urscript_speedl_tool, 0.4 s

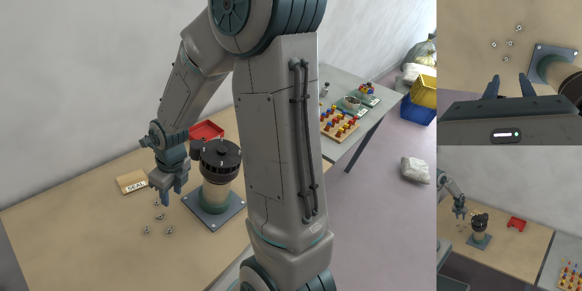R -72 574 442, 0 100 0, 53 0 85, 41. Base. Camera 1529, 7 65 76, 100 -10 0

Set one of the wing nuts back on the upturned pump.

speedl(in_tool([0.008, -0.021, 0.215, 0.00, -0.01, -0.19]), a=5)
rq_move(159)
set_base([0.000, 0.000, 0.000])
